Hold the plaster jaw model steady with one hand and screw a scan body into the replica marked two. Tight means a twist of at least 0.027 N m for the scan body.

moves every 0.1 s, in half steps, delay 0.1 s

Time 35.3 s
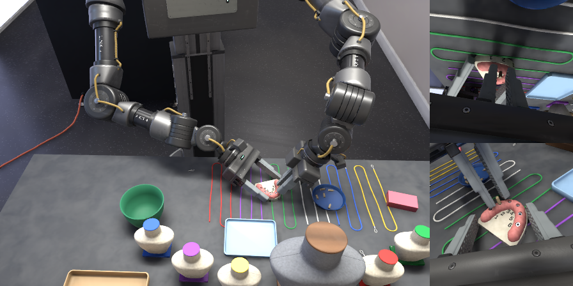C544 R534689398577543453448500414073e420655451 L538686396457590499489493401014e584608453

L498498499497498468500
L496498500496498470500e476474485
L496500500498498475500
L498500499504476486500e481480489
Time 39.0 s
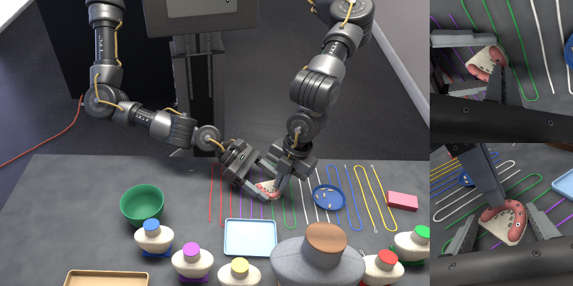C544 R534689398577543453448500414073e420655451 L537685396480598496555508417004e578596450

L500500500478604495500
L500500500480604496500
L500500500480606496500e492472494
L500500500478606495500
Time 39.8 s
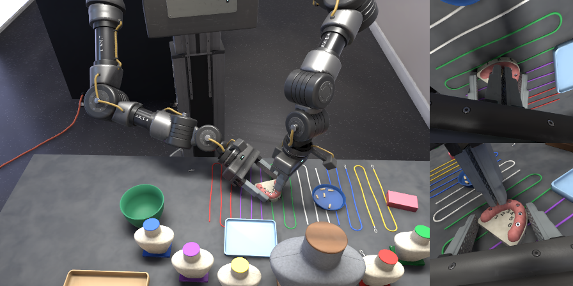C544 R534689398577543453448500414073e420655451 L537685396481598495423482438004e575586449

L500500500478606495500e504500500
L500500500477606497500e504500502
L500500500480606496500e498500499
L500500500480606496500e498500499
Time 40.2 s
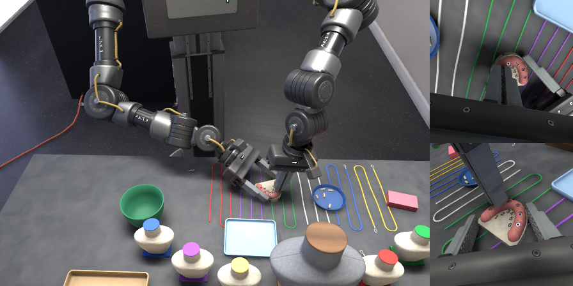C544 R534689398577543453448500414073e420655451 L537685396480598496404482522004e575586449

L498500499478608495500e500504500
L498500499478606495500e502506501
L500500500480604496500
R500502500500500500500 L500500500479606497500e502496501
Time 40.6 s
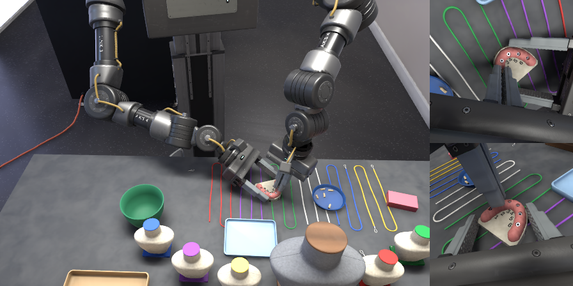C544 R534689398577543453448500414073e420655451 L537685396481598496441492580004e575586449

L500500500477606497500e502502501
Re502500501 L500500500478606495500e502502501
L500500500480600496500
L499500502488564497500
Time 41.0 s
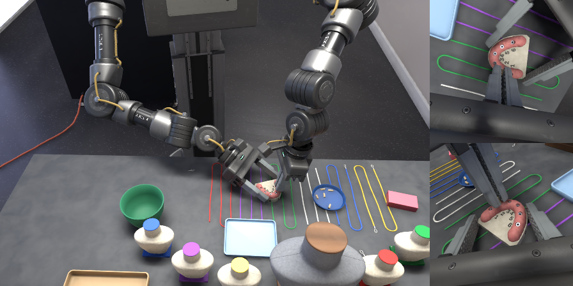C544 R534689397577543453448500415073e420656451 L537685395481598495513508599004e575586449

L498500499
L498500499500504500500
hold
hold
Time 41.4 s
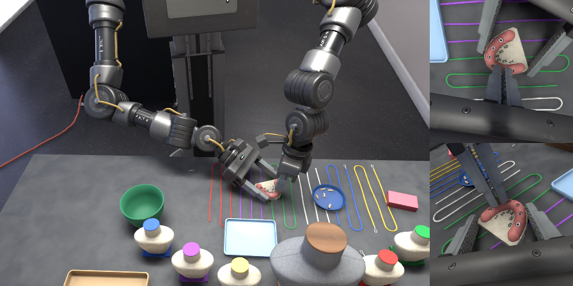C544 R534689398577543453448500415073e420655451 L537685396481598496533510594004e574585449

L500500500500500500510
hold
hold
hold
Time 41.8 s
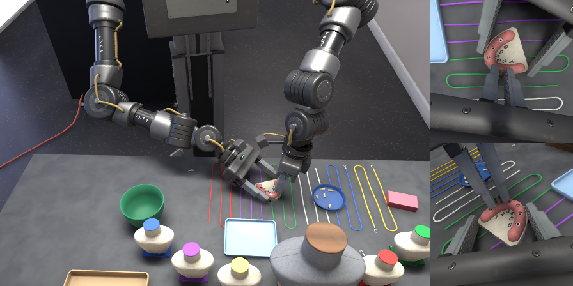C544 R534689398577543453448500415073e420655451 L537685396481598496533510594014e574585449

L500500500502492501500
L500500500510454502500
L501500498516414503500
L500500500520394504500
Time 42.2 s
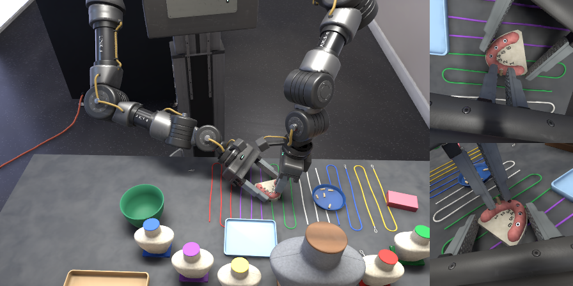C544 R534689398577543453448500415073e420655451 L537685396481598496501504600014e575587449

L502500501522390505500
L503502499522390505500
L500502500522390505500
L500500500522390505500
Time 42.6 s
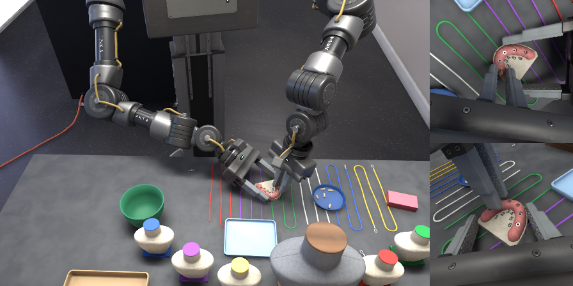C544 R534689398577543453448500415073e420655451 L537685396480598496429489569014e578593449

L500500500522390505500
L500500500522392505500
L500500500522392505500
L500500500523390503500
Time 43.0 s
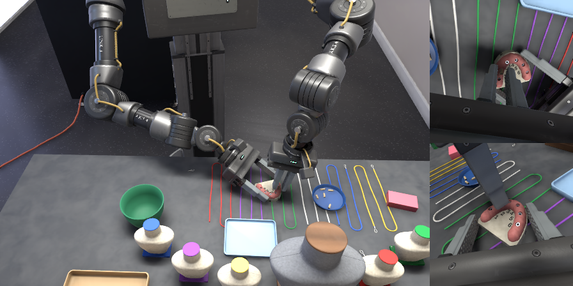C544 R534689398577543453448500415073e420655451 L537685396480598495403480484014e579599450

L501500498523390503500
L498502499522390505500e496514498
L500502500522390505500e500500500
L500500500522390505500e502494501
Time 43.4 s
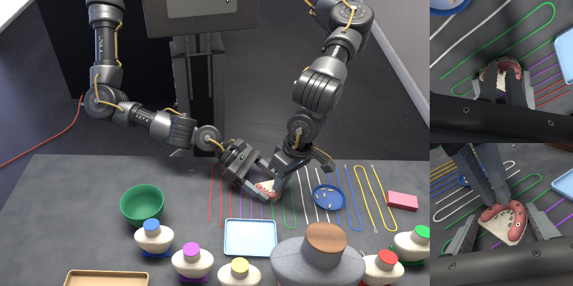C544 R534689398577543453448500414073e420655451 L537685396480598496439484422014e578602450

L500500500522390505500
L500500500522390505500e499504497
L500500500522390505500e499496497
L499498497522390505500e498496499
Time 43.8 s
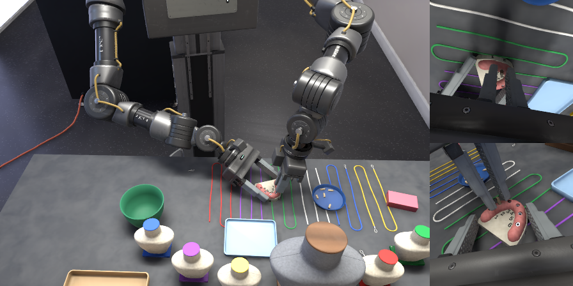C544 R534689398577543453448500414073e420655451 L537685396481598495525500403014e578602450

L500502500524390506500e496500498
L500502500524390506500e496502498
L500500500522390505500e502498501
L499500502522388505500e503500499
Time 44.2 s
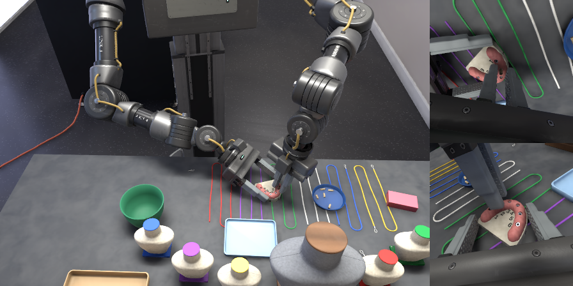C544 R534689398577543453448500414073e420655451 L537685396480598496582514444014e578602450

L500500500522390505500e502500501
L500500500522390505500
L500500500522390505500e498514499
L502500501522390505500
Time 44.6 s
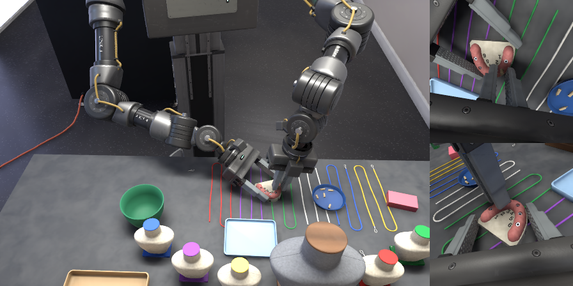C544 R534689398577543453448500414073e420655451 L537685396480598495595520523014e578604451

L500500500522398505500
L500502500514434504500
hold
hold
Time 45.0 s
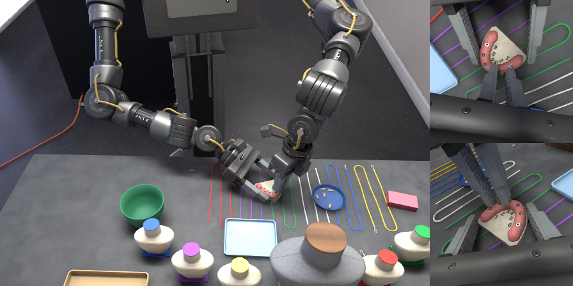C544 R534689398577543453448500414073e420655451 L537685396480598495572518567014e578607451

L500500500500500500487
hold
hold
hold
L501500498498508499500
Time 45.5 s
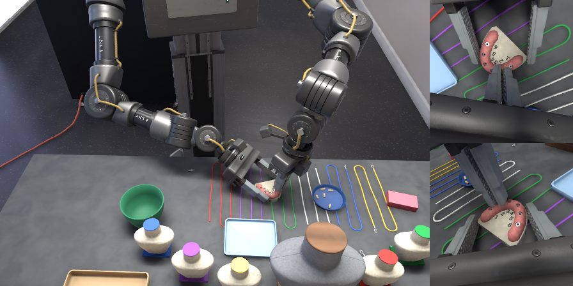C544 R534689398577543453448500414073e420655451 L537685396480598495572518567004e578607451

L501500498492546499500
L501500498483586495500
L500500500478604495500e504474495
L501500498478608495500
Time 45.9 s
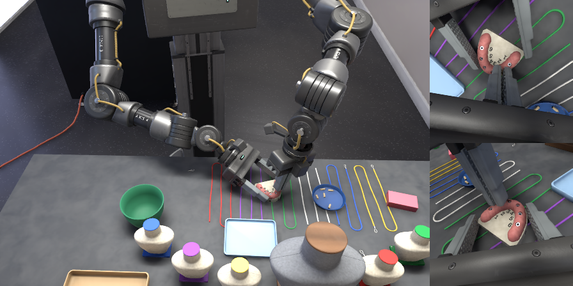C544 R534689398577543453448500415073e420655451 L537685396481598495596520521004e578603451

L500500500478612495500
L500500500478610495500
L500500500478608495500
L500500500478610495500e496470494
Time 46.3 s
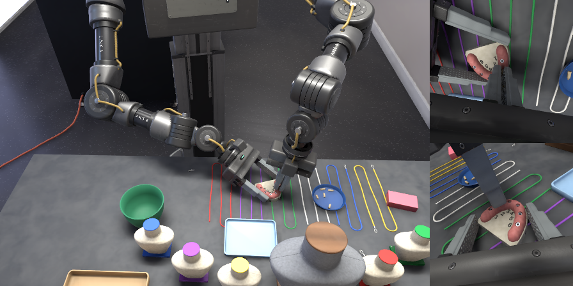C544 R534689398577543453448500415073e420655451 L537685396480598496585515450004e578599450

L498500499478610495500
L498500499478610495500
L498500499478610495500
L498500499478610495500
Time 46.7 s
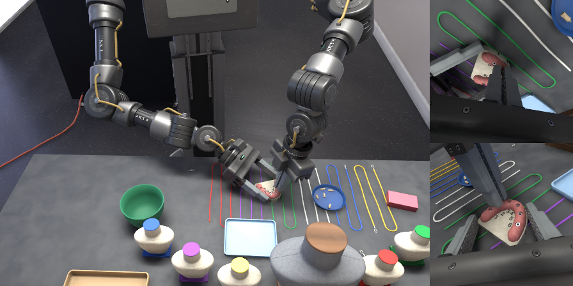C544 R534689398577543453448500415073e420655451 L537685396481598496523500403004e577593449

L498500499477612497500e493468497
L498500499477610497500
L500500500478610495500
L500500500478608495500e498494499
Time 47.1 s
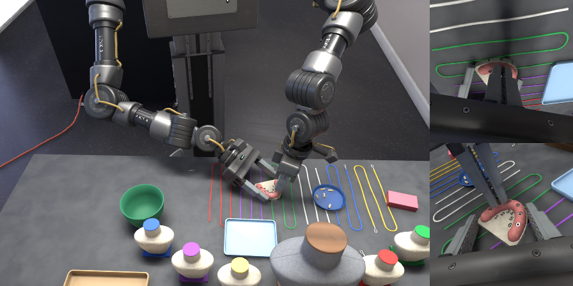C544 R534689398577543453448500415073e420656451 L537685396480598496445485418004e575587449

L500500500478610495500
L500500500478610495500e498496499
L500500500478610495500e503504499
L500500500478608495500e502502501
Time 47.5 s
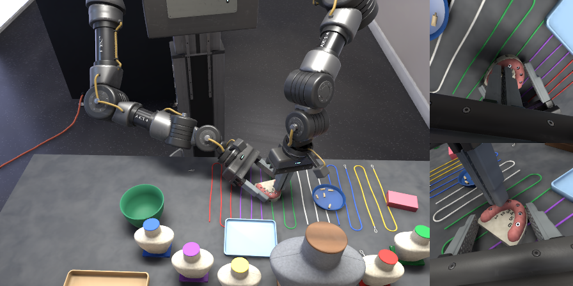C544 R534689398577543453448500414073e420655451 L537685396481598496403480487004e575586449

L500500500477610497500e504500502
L500500500478610495500e502504501
L500500500478608495500
L500500500480610496500e498502499
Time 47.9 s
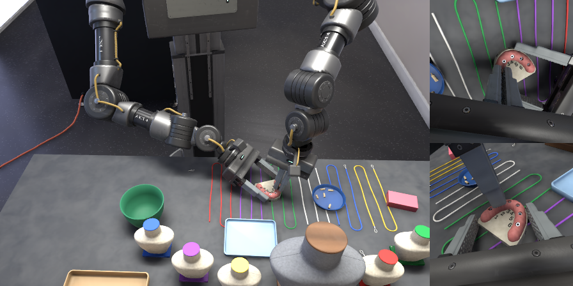C544 R534689398577543453448500414073e420655451 L537685396481598495424488563004e575586449

L500500500480610496500e501504498
L500500500478612495500e503502499
L500500500477612497500e503494499
L500500500480602496500e501496498
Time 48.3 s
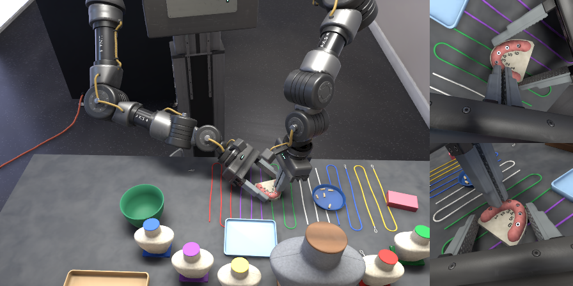C544 R534689398577543453448500414073e420655451 L537685396481598496494503600004e575586449

L500500500486566496500
hold
L500500500500504500500
hold
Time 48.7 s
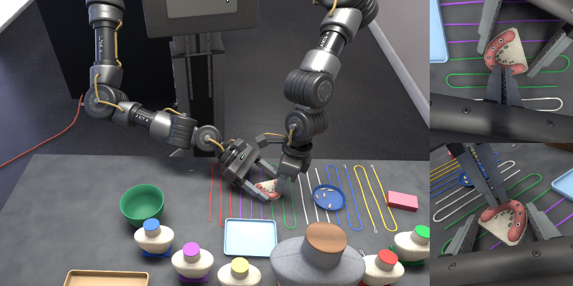C544 R534689398577543453448500414073e420655451 L537685396481598495532511594004e575586449

hold
L500500500500500500510
hold
hold
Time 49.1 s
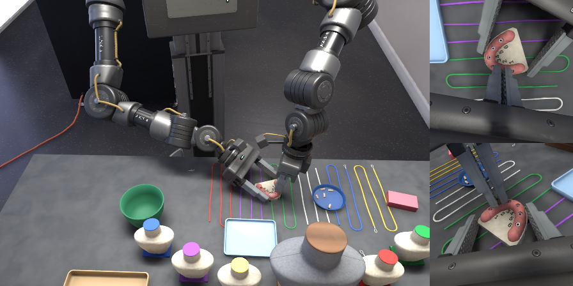C544 R534689398577543453448500414073e420655451 L537685396481598496532510594012e575586449

hold
L501500498502492501500
L501500498510454502500
L500500500517414505500
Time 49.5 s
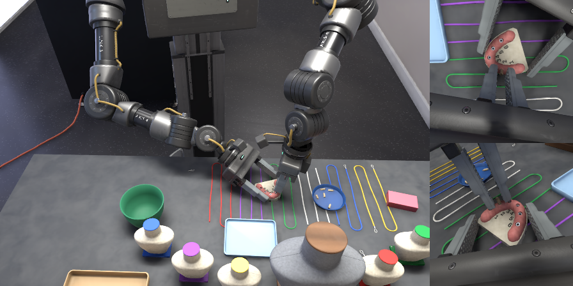C544 R534689398577543453448500414073e420655451 L537685396481598496519508598014e575587449

L500500500520394504500
L502500501522390505500
L500500500522390505500
L500502500523390503500
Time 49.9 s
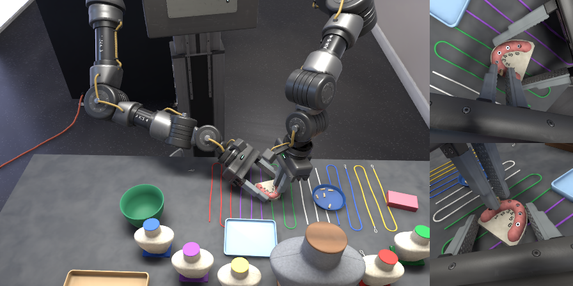C544 R534689398577543453448500414073e420655451 L537685396480598496444492582014e578593449

L500502500523392503500
L500500500522390505500
L503500499522390505500
L500500500522390505500
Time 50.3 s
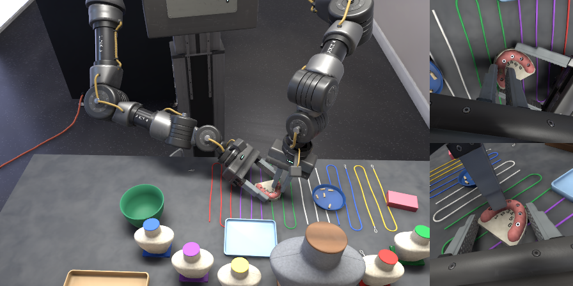C544 R534689398577543453448500414073e420655451 L537685396480598496403481514014e578598450

L498500499522390505500
L500500500522392505500e500514500
L500500500522392505500
L500502500523390503500e497498501
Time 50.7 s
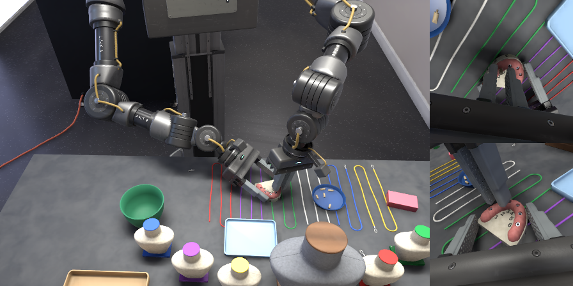C544 R534689398577543453448500414073e420655451 L537685396480598495419481445014e579603451

L500502500523390503500
L498498499522392505500e497498497
L499500502522390505500e502496501
L501500498522390505500e500494500
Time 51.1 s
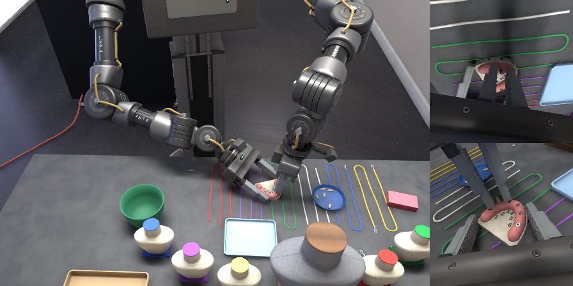C544 R534689398577543453448500414073e420655451 L537685396481598496485493401014e578602450

L500500500522388505500
L500500500522390505500e500502500
L502502501522390505500e501494498
L501500498522390505500
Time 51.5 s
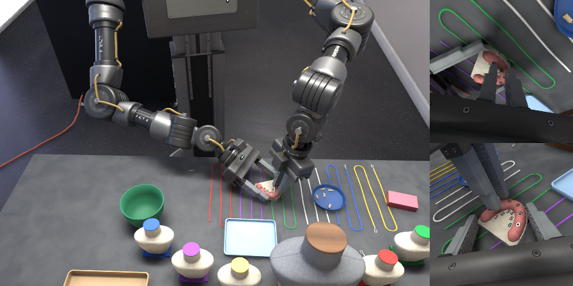C544 R534689398577543453448500414073e420655451 L537685396481598495561508421014e578602450

L500500500524390506500e499500502
L500500500524390506500e498494499
L498498499522390505500
L499502502522390505500e503514503
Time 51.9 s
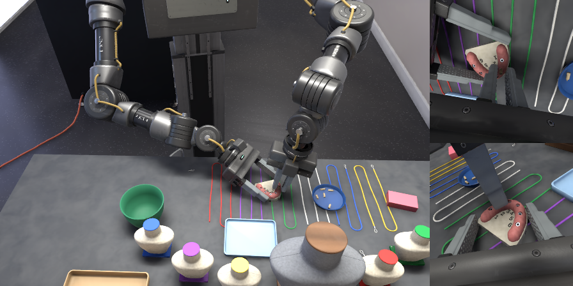C544 R534689398577543453448500414073e420655451 L537685396480598496598520502014e578603450

L502502501522388505500
L503500499520398504500
L500500500512436503500
L498500499506476501500
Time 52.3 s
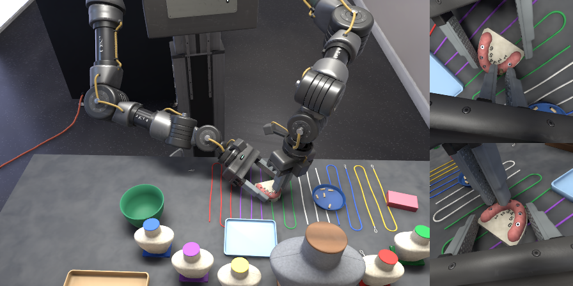C544 R534689398577543453448500414073e420655451 L537685396480598495575518564014e578606451

hold
L500500500500500500486
hold
hold
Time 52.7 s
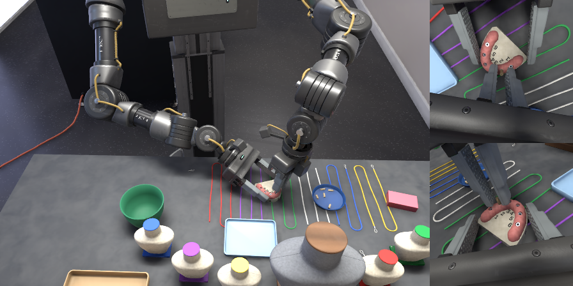C544 R534689398577543453448500414073e420655451 L537685396481598496572517567014e578606451

hold
hold
hold
L500500500498508499500
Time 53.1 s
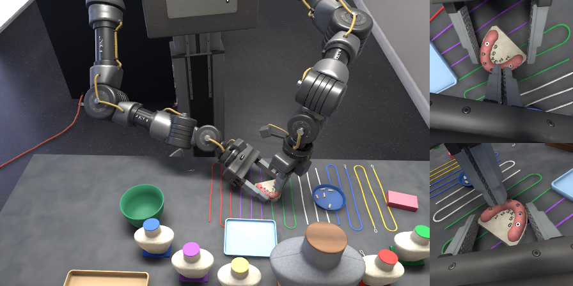C544 R534689398577543453448500414073e420655451 L537685396480598496572517567004e578606451

L500500500492546499500
L500500500484586497500
L500500500478606495500
L500500500478610495500e500472496
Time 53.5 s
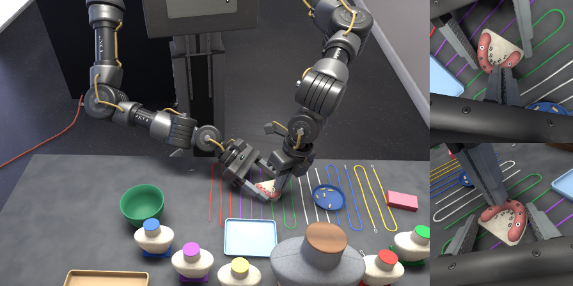C544 R534689398577543453448500414073e420655451 L537685396480598495596520520004e578604451

L500500500478610495500
L500500500478610495500
L500500500478610495500
L498500499478608495500
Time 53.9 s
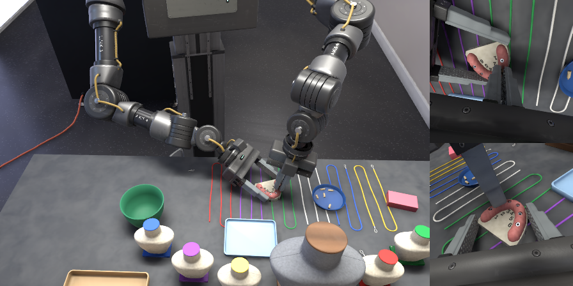C544 R534689398577543453448500414073e420655451 L537685396480598496585515450004e578598450

L498500499478608495500e495468498
L498500499478610495500
L498500499478612495500
L500500500478610495500
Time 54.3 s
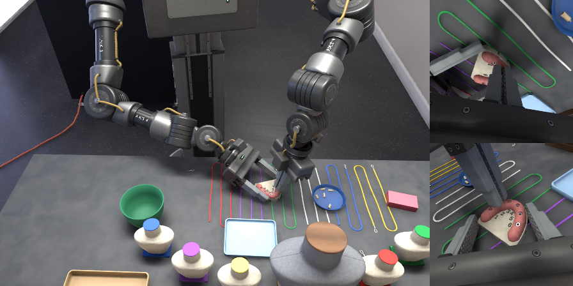C544 R534689398577543453448500414073e420655451 L537685396480598496522500402004e577592449

L500500500478608495500
L500500500478610495500e491470496
L500500500478608495500
L500500500478608495500e498490499
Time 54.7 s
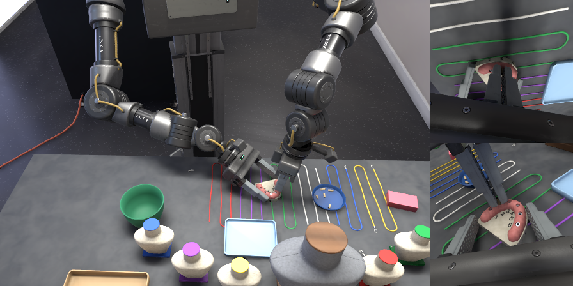C544 R534689398577543453448500414073e420656451 L537685396481598496444486418004e575586449

L500500500478610495500
L500500500479610497500e502502501
L500500500477608497500e502506501
Re503496499 L500500500478608495500e502504501
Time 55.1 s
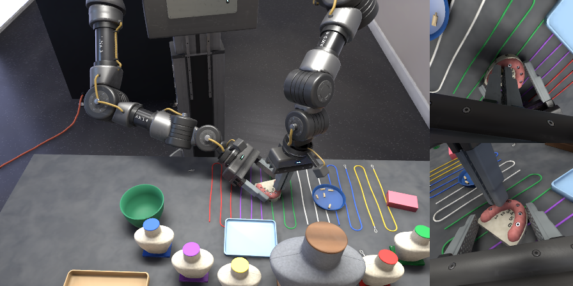C544 R534689398577543453448500414073e420655451 L537685396480598496402480496004e575586449

L498500499478610495500e498502499
L500502500478612495500e503502499
L498500499477612497500e499498502
L500500500477610497500e501500503
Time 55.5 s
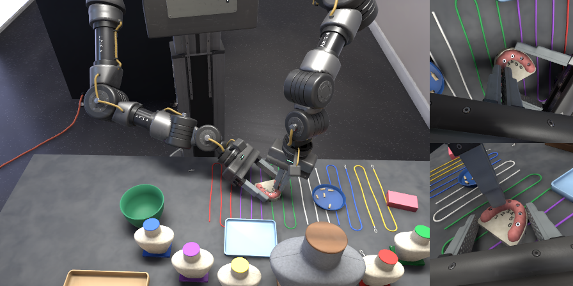C544 R534689398577543453448500415073e420655451 L537685396481598496424488564004e575586449

L500500500478608495500e502502501
L500500500478610495500e500500500
L500500500480612496500e498504499
L500500500480604496500
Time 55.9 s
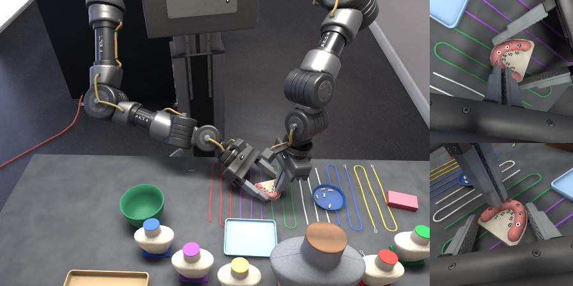C544 R534689398577543453448500415073e420655451 L537685396481598495494503600004e575587449

L500500500488564497500
L500500500496524500500
hold
L500500500500500500500
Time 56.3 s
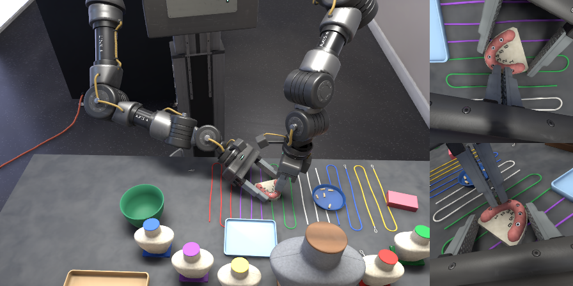C544 R534689398577543453448500415073e420655451 L537685396480598496533511594004e575585449

L500500500500498500510
L500500500500498500509
L500500500500500500500
hold
